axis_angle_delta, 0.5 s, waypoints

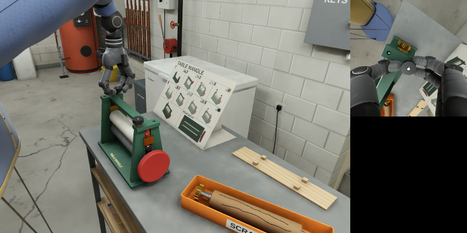R 529 191 221, -1 0 -100, 74 67 0, 25, tips 0 -27 158, 15 19 161, -15 22 161. Camera 447 -744 581, 29 84 -45, 95 -31 2

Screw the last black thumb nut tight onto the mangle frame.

position: 0.2 -2.1 3.9; rotation: 0.02 0.01 1.00 7.8; gripper: 4.5; thumb: 0.0 -0.7 0.1; index: 0.0 1.5 -0.1; middle: 0.0 1.2 -0.1
